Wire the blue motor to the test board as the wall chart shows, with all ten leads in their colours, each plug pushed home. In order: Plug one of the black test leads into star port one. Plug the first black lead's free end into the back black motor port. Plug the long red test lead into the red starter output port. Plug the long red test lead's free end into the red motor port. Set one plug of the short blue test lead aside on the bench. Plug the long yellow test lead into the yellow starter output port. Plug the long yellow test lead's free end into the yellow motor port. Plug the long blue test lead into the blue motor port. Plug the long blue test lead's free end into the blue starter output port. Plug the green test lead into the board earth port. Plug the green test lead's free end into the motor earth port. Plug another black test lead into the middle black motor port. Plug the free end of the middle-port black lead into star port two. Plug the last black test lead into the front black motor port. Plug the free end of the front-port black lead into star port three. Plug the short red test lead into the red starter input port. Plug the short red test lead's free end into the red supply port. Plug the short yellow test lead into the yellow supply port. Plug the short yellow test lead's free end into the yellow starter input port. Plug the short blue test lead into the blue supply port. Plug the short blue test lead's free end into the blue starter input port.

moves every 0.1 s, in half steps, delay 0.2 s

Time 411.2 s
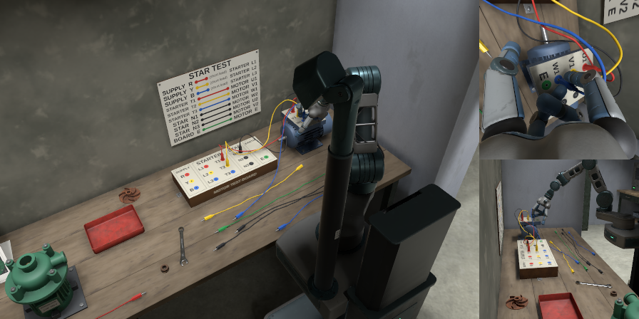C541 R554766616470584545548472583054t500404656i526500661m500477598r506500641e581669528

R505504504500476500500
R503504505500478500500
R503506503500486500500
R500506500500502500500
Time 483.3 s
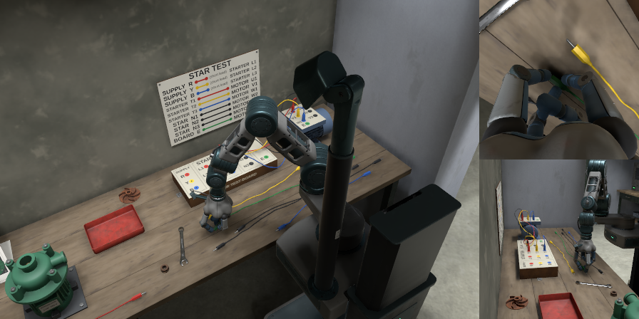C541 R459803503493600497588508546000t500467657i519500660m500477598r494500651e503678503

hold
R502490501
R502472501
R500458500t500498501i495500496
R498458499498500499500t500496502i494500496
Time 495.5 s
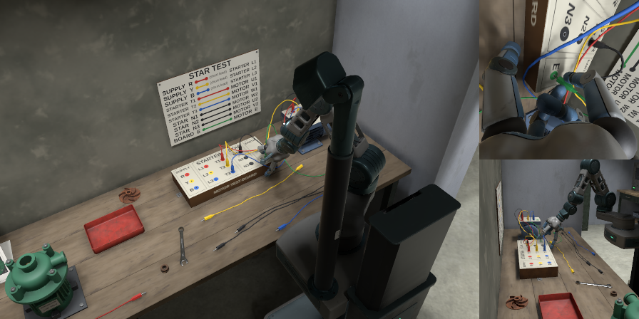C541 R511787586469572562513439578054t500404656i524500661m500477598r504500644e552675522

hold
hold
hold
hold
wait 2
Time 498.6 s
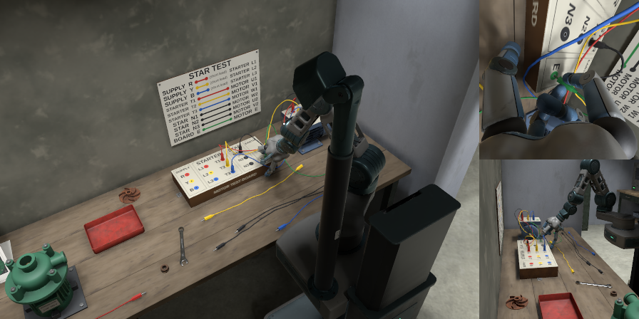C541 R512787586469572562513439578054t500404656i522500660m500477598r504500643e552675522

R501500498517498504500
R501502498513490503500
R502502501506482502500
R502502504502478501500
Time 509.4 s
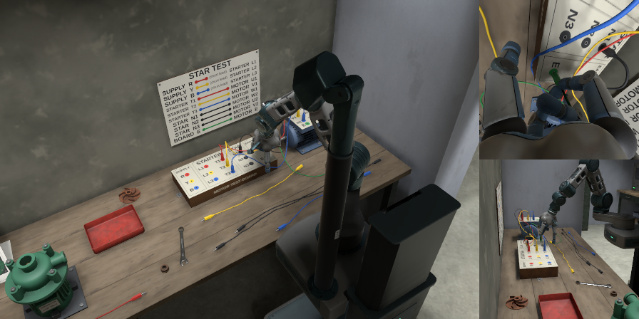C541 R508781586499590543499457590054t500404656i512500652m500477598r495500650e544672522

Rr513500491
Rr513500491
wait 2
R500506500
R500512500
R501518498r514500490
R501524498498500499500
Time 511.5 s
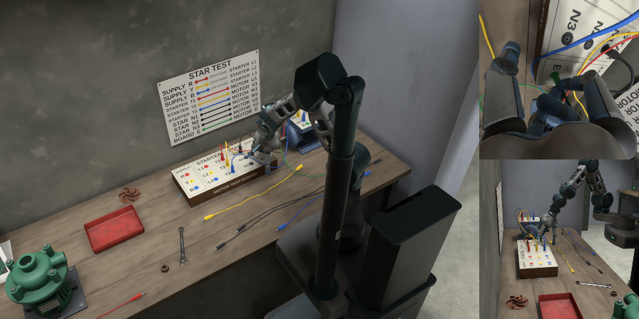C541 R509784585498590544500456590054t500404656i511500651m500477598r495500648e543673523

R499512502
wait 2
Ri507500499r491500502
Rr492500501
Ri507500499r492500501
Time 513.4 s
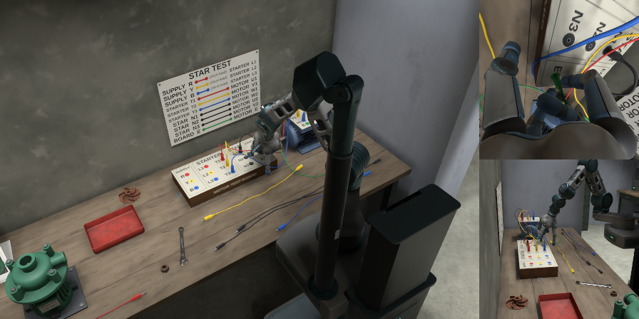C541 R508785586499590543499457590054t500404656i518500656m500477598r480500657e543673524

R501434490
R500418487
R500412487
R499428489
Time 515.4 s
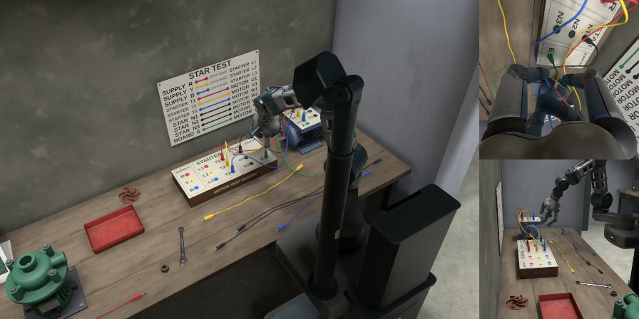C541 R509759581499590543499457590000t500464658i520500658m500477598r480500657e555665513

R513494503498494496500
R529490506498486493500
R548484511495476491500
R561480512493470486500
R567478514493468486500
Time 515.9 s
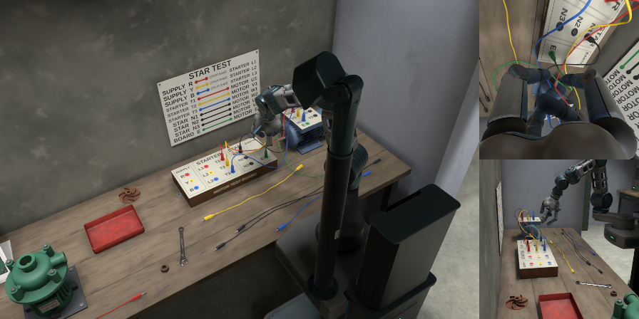C541 R511758582500591542493458591000t500465658i520500658m500477598r480500657e557664512

R567478514492466485500
R565478515493466486500
R565478515492468488500e542500496
R567478514492468488500
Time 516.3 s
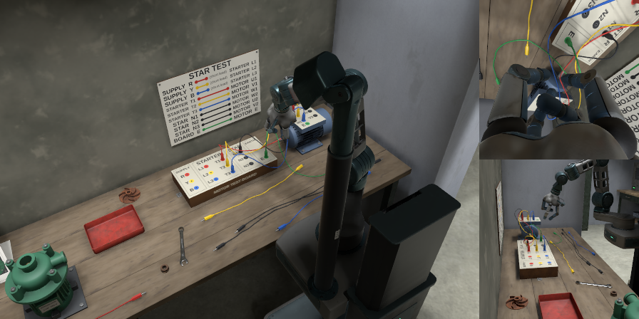C541 R525754585499593537468465588000t500465658i520500658m500477598r480500657e566663510

R568480512492466488500
R565486513492466488500
R565488515493466489500
R568496515493466489500
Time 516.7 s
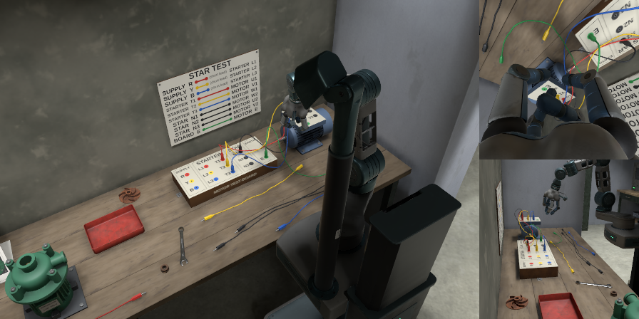C541 R539749587499595532445473579000t500465658i520500658m500477598r480500657e574663509

R568502515493466489500
R567510514492466491500
R567516514492466491500
R567520514492464491500
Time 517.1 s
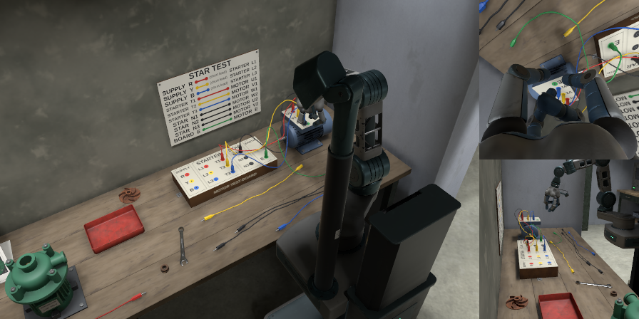C541 R553748590500596526424483563000t500465658i520500658m500477598r480500657e579663509

R564522514494464492500
R567522514494466492500
R567524514494466492500
R564524514494464495500
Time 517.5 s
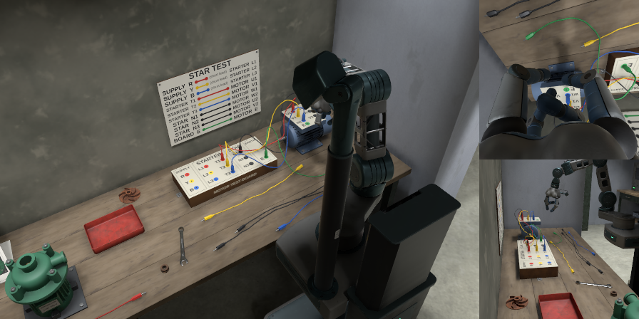C541 R567752593500598521410491542000t500465658i520500658m500477598r480500657e583665513

R564524514494464495500
R562526513494466495500
R558530512494466495500
R549536510494464495500
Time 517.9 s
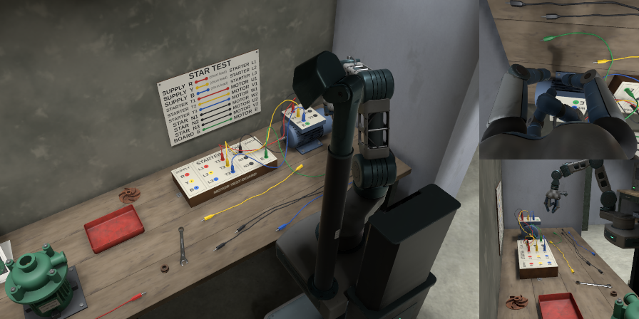C541 R581757596499599515401497517000t500465658i520500658m500477598r480500657e588667519

R542544509494464495500
R530552507494464495500
R525558505494466495500
R520564504493466496500
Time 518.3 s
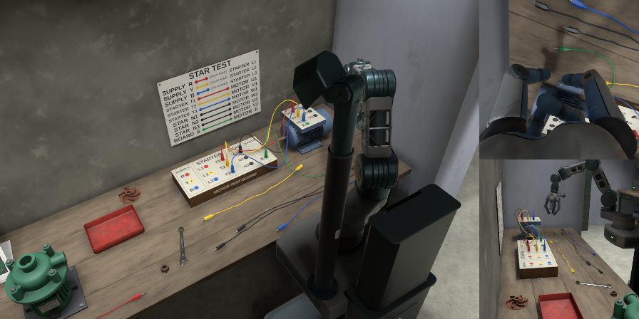C541 R592765598499600510400500490000t500465658i520500658m500477598r480500657e592672525

R517568504494464498500
R516568506494464498500e513540534
R516564503494466498500
R512550502496474499500
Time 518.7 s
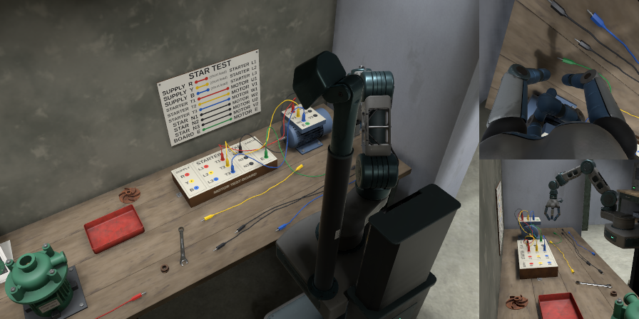C541 R597779599500600504407501464000t500465658i520500658m500477598r480500657e594678534

R507534501497482500500
R504516501
hold
hold
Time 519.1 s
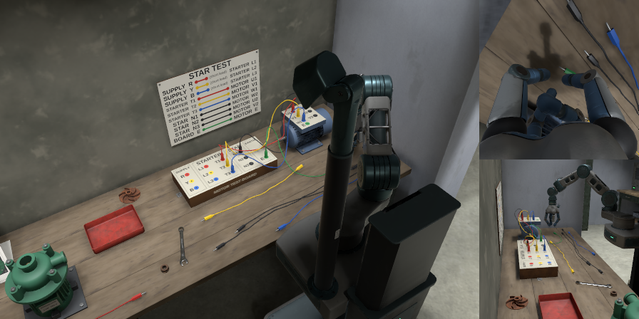C541 R600790599500600500416500446000t500465658i520500658m500477598r480500657e596685539

hold
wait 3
R490500494500492500500
R478500489500484500500
R466500485500474500500
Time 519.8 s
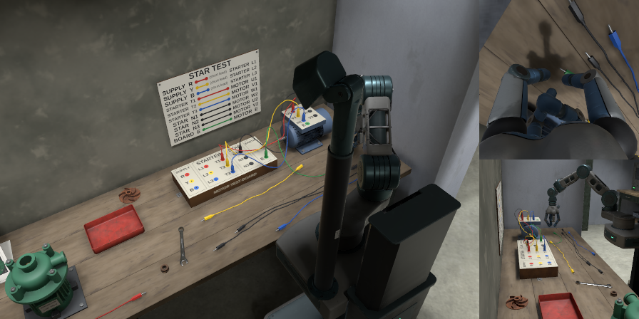C541 R600790599500600500416500446000t500465658i520500658m500477598r480500657e596685539

R459500481500468500500
R464500483500472500500
R476498488500482500500
R490500494500490500500
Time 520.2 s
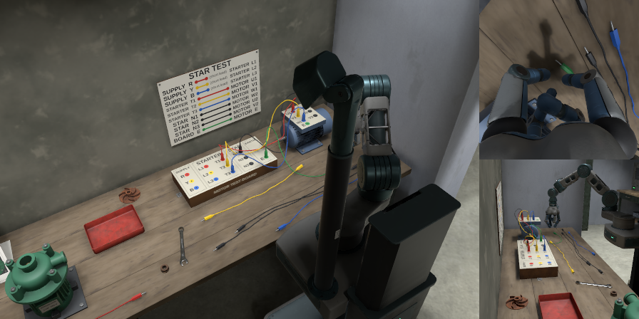C541 R594790596500600500427500432000t500465658i520500658m500477598r480500657e593683538

R497500497
hold
hold
hold
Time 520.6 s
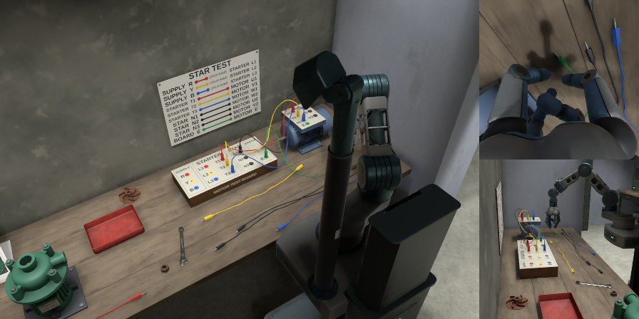C541 R590790595500600500433500426000t500465658i520500658m500477598r480500657e592682537

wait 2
R511514493503502497500
R522528487505504494500
R530542483506504492500
R530548483506504492500
R519542490
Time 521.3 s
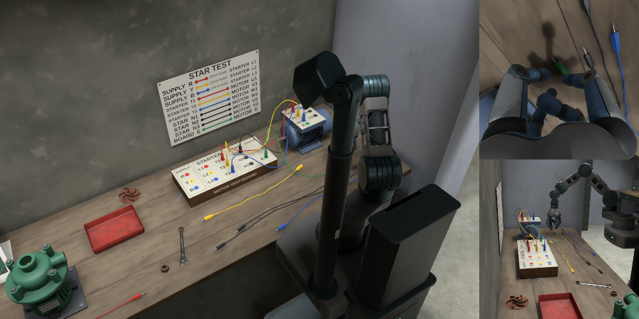C541 R593794593503600503432504427000t500465658i520500658m500477598r480500657e592682536

R507530495
R501520498
R498514499
R500510500
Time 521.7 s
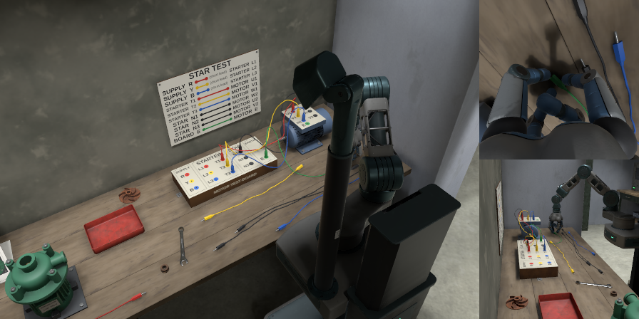C541 R597802591505600505431507428000t500465658i520500658m500477598r480500657e593685538

R500510500
hold
Rt500498501
hold
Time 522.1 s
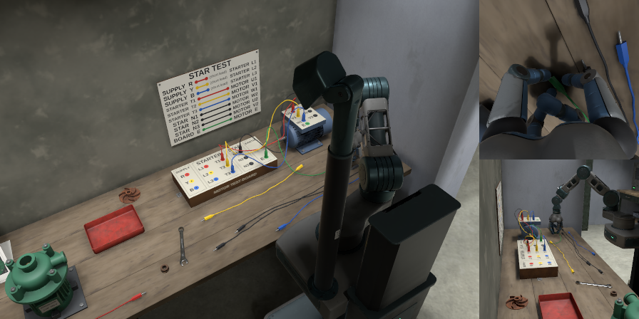C541 R597804591506600505431508428000t500466657i520500658m500477598r480500657e593686539

R498506499499500502500t500496502
hold
Rt500495502
hold
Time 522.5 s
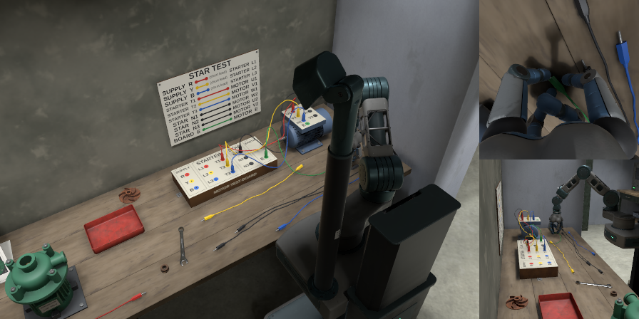C541 R597804591506600506431509428000t500465658i520500658m500477598r480500657e593686539

R498506499t500497501i494500500r507500500
Rt500499501i493500500r509500498
Rt500501500i493500500
Rt500504499i493500500r505500499
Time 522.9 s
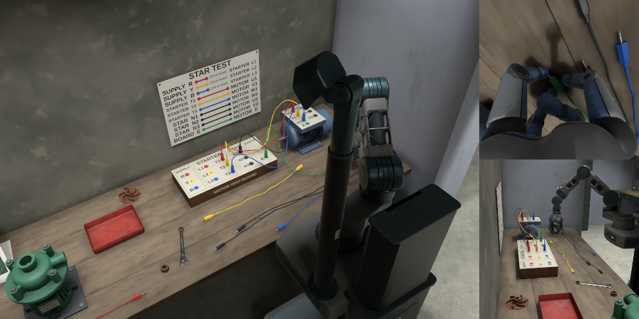C541 R597804591506600505431508428000t500461659i518500657m500477598r483500657e593686539

Rt500506497r506500498
Rt500506497r507500498
Ri496500497
Rt500497501i502500498
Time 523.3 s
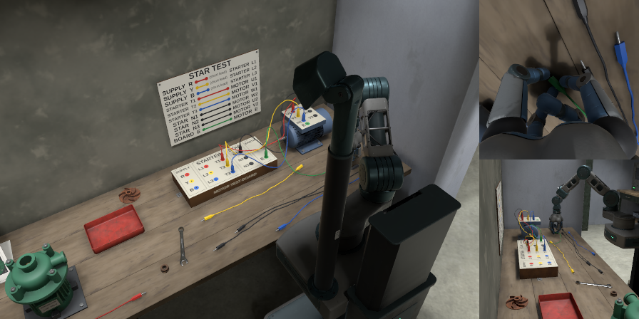C541 R597804591506600505431508428000t500465658i514500659m500477598r485500658e593686539

Rt500493503i506500499
Rt500489505i505500499
Rt500489505i502500499
Rt500495502i498500499r505500498
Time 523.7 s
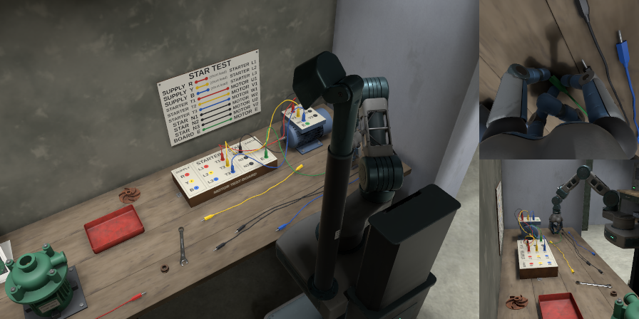C541 R597804591506600505431508428000t500462659i518500657m500477598r488500657e593686539

Rt500504499i494500500
hold
Rt500508496i496500500r507500496
Rt500511494i495500500r516500491
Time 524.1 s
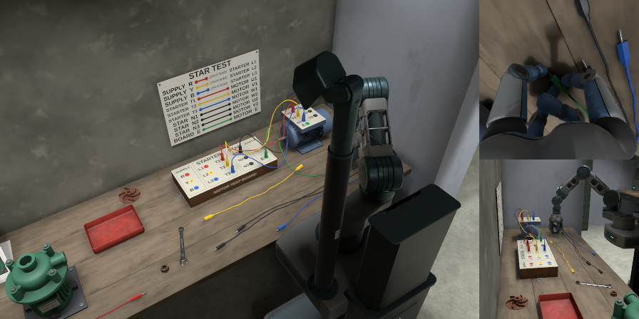C541 R597804591506600505431508428000t500458661i518500657m500477598r489500657e593686539

Rt500511493i493500500
Rt500509494
Rt500501500i491500498
Rt500493506i488500496
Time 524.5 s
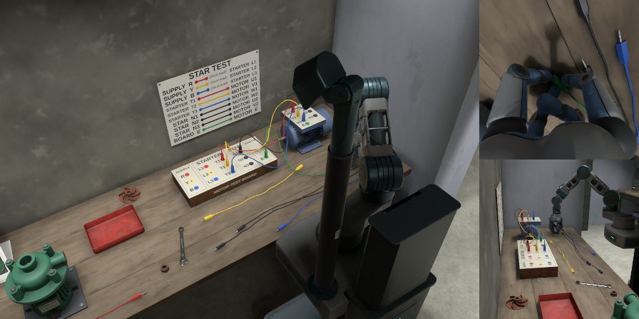C541 R597804591506600505431508428000t500469654i519500659m500477598r492500656e593686539

Rt500494506i487500493
Rt500492505i488500494
Rt500496501i489500494
Rt500498499
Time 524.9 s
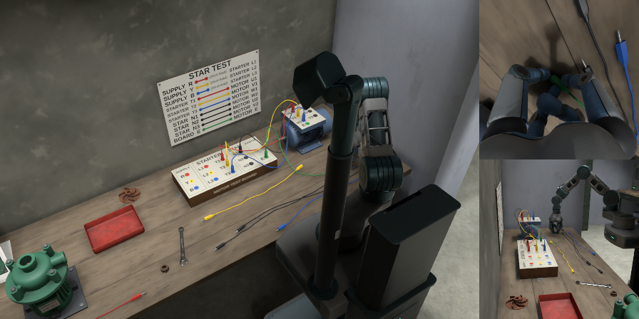C541 R597804591506600505431508428000t500464659i518500659m500477598r492500655e593686539

Rt500501497i488500493
Rt500502498i486500493
Rt500502500i484500492
hold
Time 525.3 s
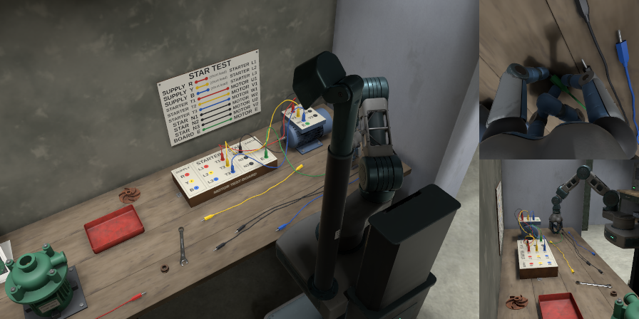C541 R597804591506600505431508428000t500462658i519500658m500477598r492500655e593686539

R500492500
R500476500
R500460500502500501500i484500492
R500456500
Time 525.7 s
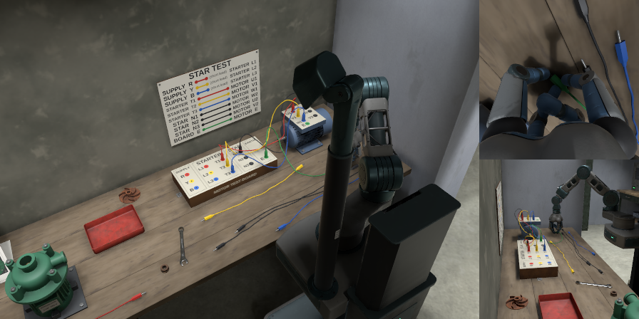C541 R597803591506600505431507428000t500463658i519500659m500477598r492500655e593686539

R499470502
hold
hold
hold
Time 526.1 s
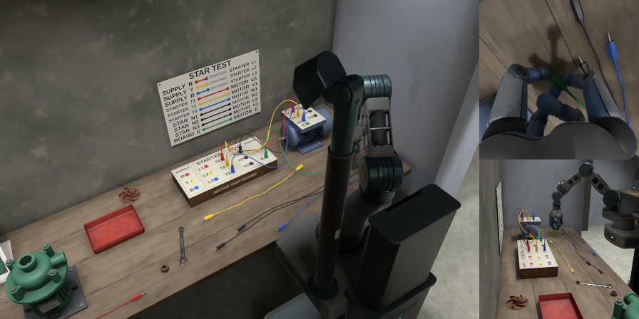C541 R597796591505600505431507428000t500463658i519500659m500477598r492500655e593682535

Rt500508499i496500498r506500496
Rt500513501i493500497r515500490
Rt500512502i489500496
Rt500510502i486500494
Rt500511501i484500493r512500492
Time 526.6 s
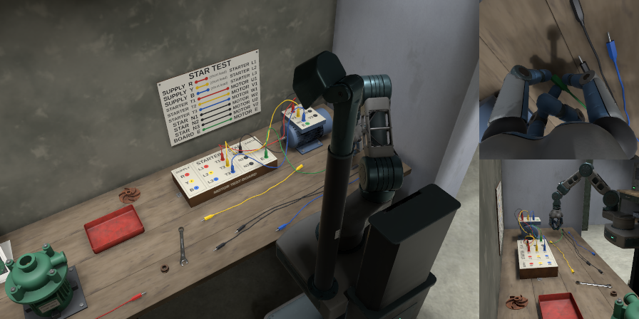C541 R597796591505600505431507428000t500470659i521500659m500477598r494500654e593682535

Rt500516498r512500492
Rt500521492
hold
hold
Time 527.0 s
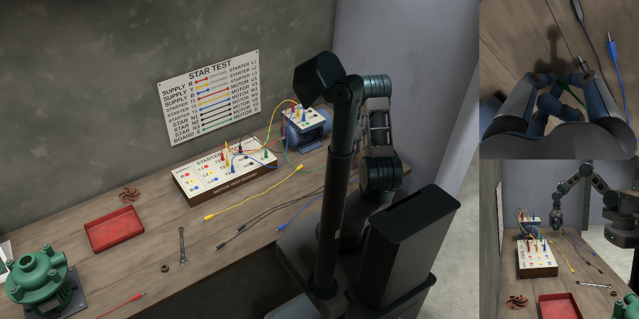C541 R597796591505600505431507428000t500482661i522500660m500477598r497500652e593682535

Rt500496497i492500497
Rt500497498
hold
Ri490500496r508500494
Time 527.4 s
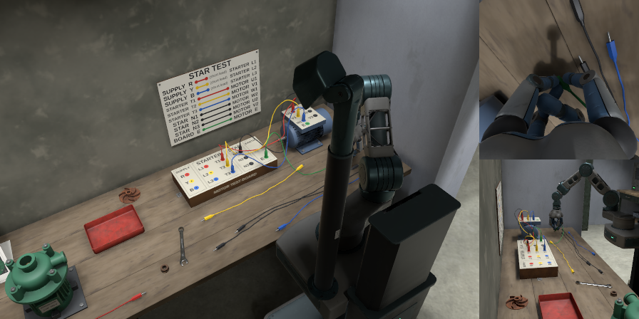C541 R597796591505600505431507428000t500486659i523500660m500477598r498500651e593682535

Rr508500494
Ri490500496r509500494
hold
R500494500502504501500
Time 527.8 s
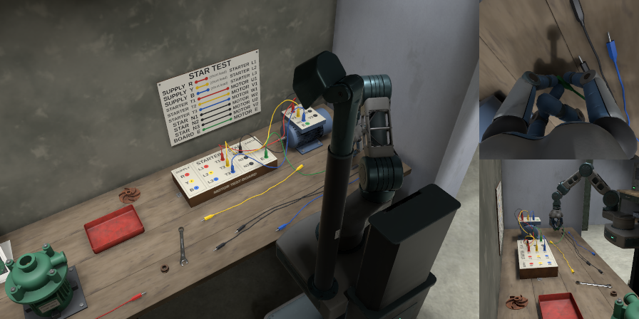C541 R597796591505600505431507428000t500484658i525500661m500477598r500500650e593682535

R500482500503510503500
R497468503503518505500
R492452509506528508500
R485440518508534509500
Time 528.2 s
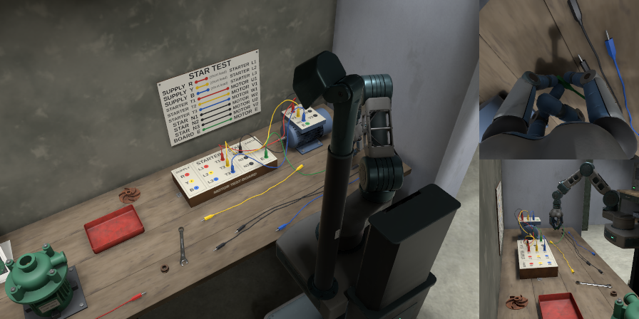C541 R597793592504600507427508432000t500484658i525500661m500477598r501500650e594681534

R475436526507536511500
R466434531507536511500
R463434532507536511500e492488485
R463434526505536512500e494490485
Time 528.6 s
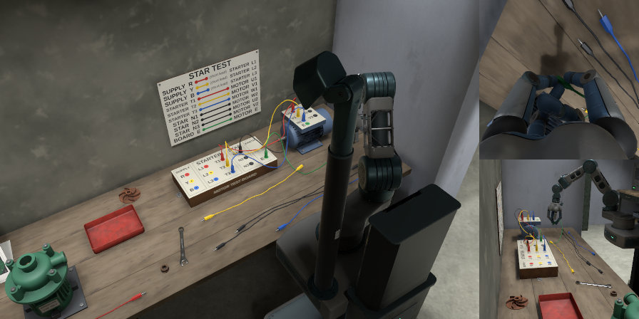C541 R592780596499599512412505452000t500484658i525500661m500477598r501500650e594676529

R461434522504536514500
R458434519504536514500
R456434515504536511500
R454432514504534514500
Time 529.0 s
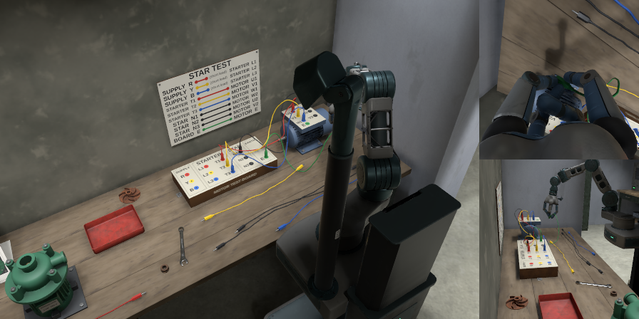C541 R584766602494598517402498478000t500484658i525500661m500477598r501500650e592673526

R454434511504534514500
R454434511503534515500
R454434511503536515500
R454434511503536515500
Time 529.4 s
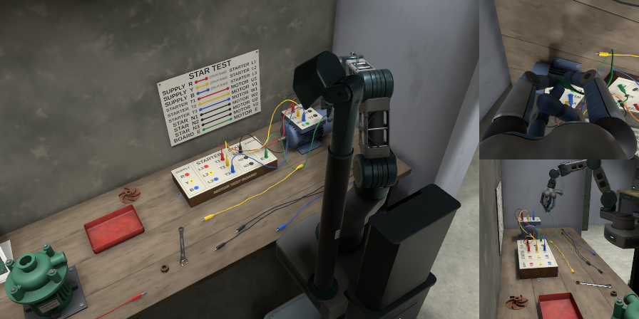C541 R574752605490597522401489504000t500484658i525500661m500477598r501500650e589669522

R454434511502534517500
R454436511502534517500
R454438511500534516500
R458444509499534517500
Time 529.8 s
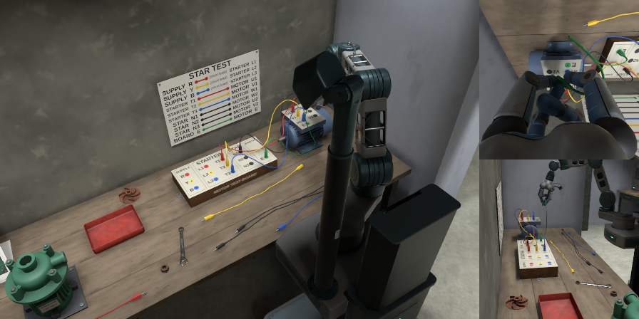C541 R564737607485595527407478529000t500484658i525500661m500477598r501500650e586667519

R467458509500534518500
R476476506500534518500
R485492506500532518500
R495512503500532518500
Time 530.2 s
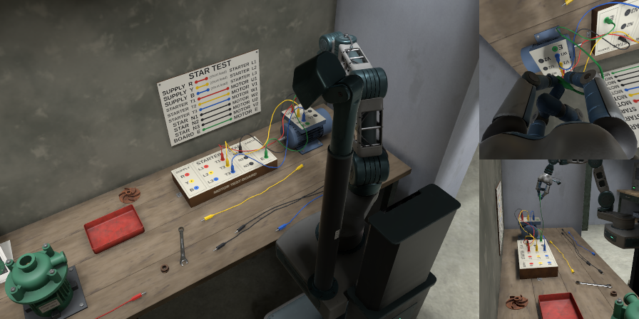C541 R556727609481593531421467551000t500484658i525500661m500477598r501500650e583666519

R508532499499532520500
R518548497499532520500
R527564496499532520500e526502488
R528572495498532522500
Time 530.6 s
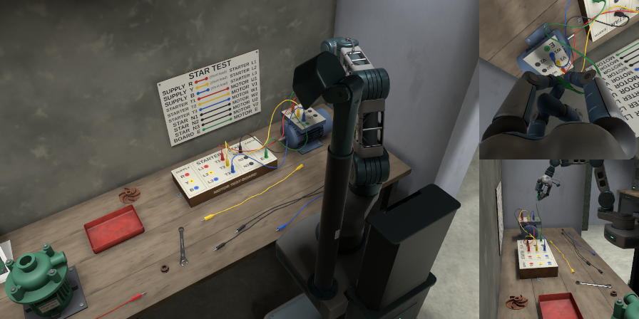C541 R556731610477590536441457568000t500484658i525500661m500477598r501500650e584666517

R528572495498532522500
R522566495498532522500
R515558497498532522500
R510544498496528520500
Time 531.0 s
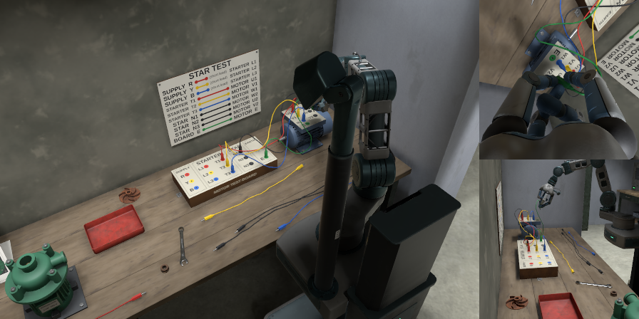C541 R561745609472587541466452581000t500484658i525500661m500477598r501500650e588666515

R504528498496520515500
R500516500498512509500
hold
hold
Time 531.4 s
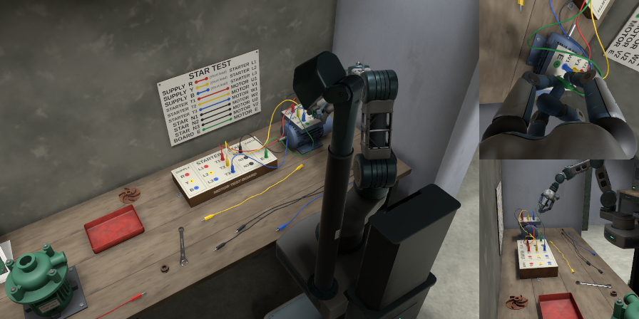C541 R563754609469584544488451586000t500484658i525500661m500477598r501500650e590667517

hold
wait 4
Ri490500496r505500494
Rt500501500i491500497r506500494
Rr508500493
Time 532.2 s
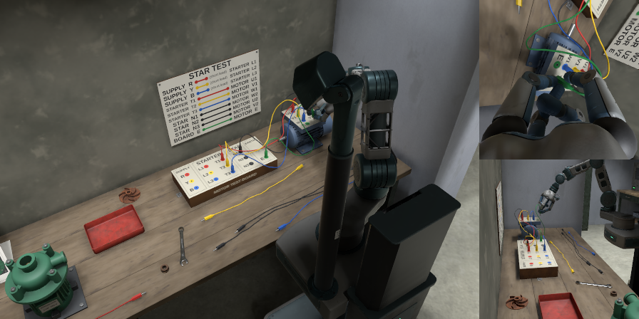C541 R563754609469584544489451586000t500484658i525500661m500477598r501500650e590667517

Rt500502499i492500497r512500490
Rr513500489
Rr513500488
hold
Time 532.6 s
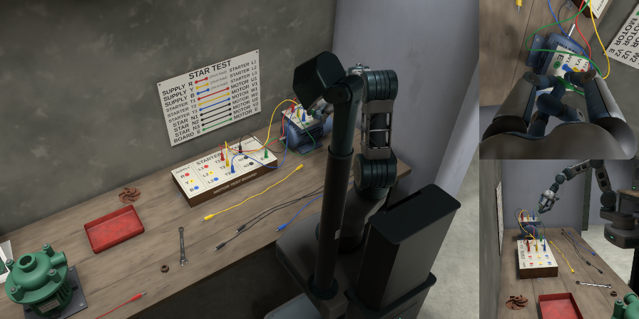C541 R563754609469584544489451586000t500485657i526500661m500477598r504500646e590667517

hold
hold
hold
Rt500499501i483500494r494500506
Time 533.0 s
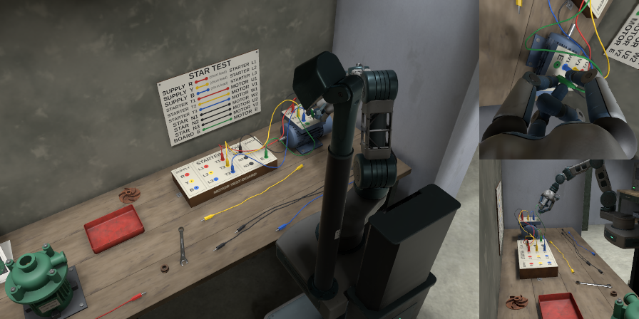C541 R563754609469584544489451586000t500486657i529500662m500477598r508500641e590667517

Rr493500507
Rr493500507
Ri486500494r496500504
Ri488500495r504500499
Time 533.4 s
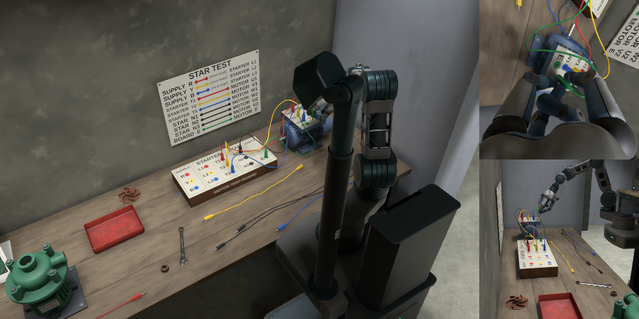C541 R563754609469584544489451586000t500485658i524500661m500477598r501500648e590667517

Ri489500495r511500492
hold
hold
hold
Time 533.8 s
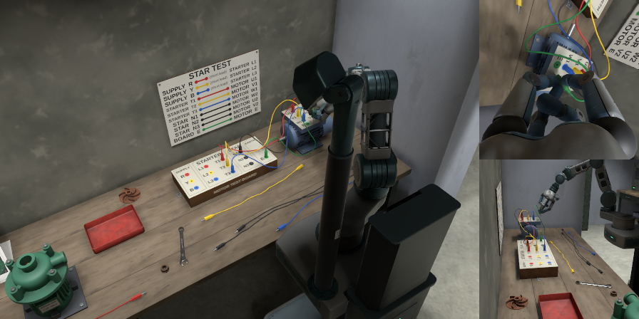C541 R563754609469584544489451586000t500484658i519500659m500477598r498500651e590667517

hold
hold
hold
hold
